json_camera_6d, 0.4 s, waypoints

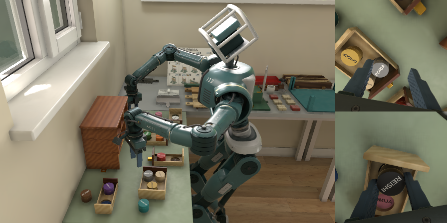R -210 7 1681, -1 88 47, 71 -32 63, 40. L -132 203 1164, -1 88 47, -49 -42 77, 56. Base. Camera 851, 1 -88 -47
{"right": {"position": [-0.210, 0.007, 1.681], "rotation": [-0.707, -0.341, 0.620, 0.707, -0.324, 0.629], "gripper": 0.040}, "left": {"position": [-0.132, 0.203, 1.164], "rotation": [-0.874, 0.224, -0.431, -0.486, -0.416, 0.769], "gripper": 0.056}, "base": [0.000, 0.000, 0.000]}

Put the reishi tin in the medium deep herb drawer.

{"right": {"position": [-0.210, 0.014, 1.685], "rotation": [-0.713, -0.339, 0.614, 0.701, -0.325, 0.635], "gripper": 0.055}, "left": {"position": [-0.132, 0.204, 1.163], "rotation": [-0.869, 0.233, -0.437, -0.495, -0.413, 0.764], "gripper": 0.055}, "base": [0.000, 0.000, 0.000]}
